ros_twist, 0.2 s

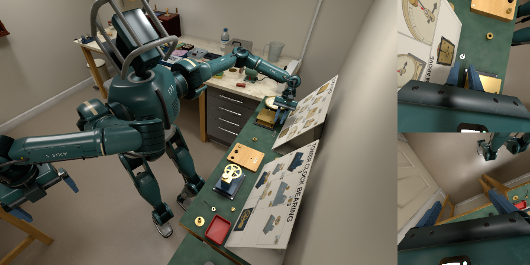R 212 -438 1151, 0 0 -100, 0 100 0, 110. L 382 535 934, 11 -47 -88, -97 -23 0, 21. Base. Camera 694 -318 1671, -53 47 -71, 69 72 -3

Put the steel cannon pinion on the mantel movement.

right_twist: {linear: {x: 0.000, y: 0.000, z: 0.000}, angular: {x: 0.00, y: 0.00, z: 0.00}}
right_gripper: {position: 0.110}
left_twist: {linear: {x: 0.005, y: -0.005, z: -0.003}, angular: {x: 0.00, y: 0.00, z: 0.00}}
left_gripper: {position: 0.021}
cmd_vel: {linear: {x: 0.000, y: 0.000}, angular: {z: 0.00}}
